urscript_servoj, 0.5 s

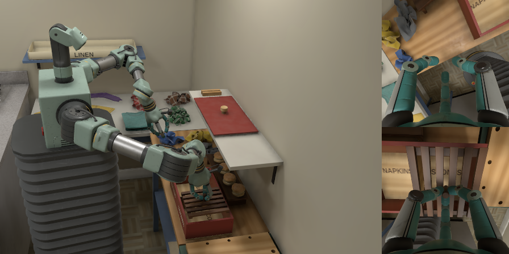R joints 81 46 -107 105 -138 76 -8, 517 -249 144, 24 -2 -97, -56 -82 -12, 8, tips 0 -12 146, 12 7 146, -9 5 146. L joints 95 41 -114 132 -150 85 -22, 449 160 231, 37 -4 -93, -11 -99 0, 32, tips 0 24 146, 21 -12 146, -20 -12 146. Torso joints 487. Base. Camera 18 -1380 1156, 31 82 -49, 94 -33 4
servoj([1.4206, 0.8004, -1.8756, 1.8314, -2.4102, 1.3178, -0.1388]) # right
rq_move(241) # right
set_thumb([0.000, -0.012, 0.146]) # right
set_index([0.012, 0.007, 0.146]) # right
set_middle([-0.009, 0.005, 0.146]) # right
servoj([1.6507, 0.7099, -1.9881, 2.2953, -2.6124, 1.4874, -0.3782]) # left
rq_move(198) # left
set_thumb([0.000, 0.024, 0.146]) # left
set_index([0.021, -0.012, 0.146]) # left
set_middle([-0.020, -0.012, 0.146]) # left
set_torso([0.487])
set_base([0.000, 0.000, 0.0000])

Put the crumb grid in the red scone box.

servoj([1.3978, 0.7885, -1.8721, 1.7806, -2.3754, 1.2918, -0.1702]) # right
rq_move(255) # right
set_thumb([0.000, 0.005, 0.137]) # right
set_index([-0.008, -0.006, 0.133]) # right
set_middle([0.011, -0.006, 0.132]) # right
set_middle([-0.021, -0.012, 0.146]) # left
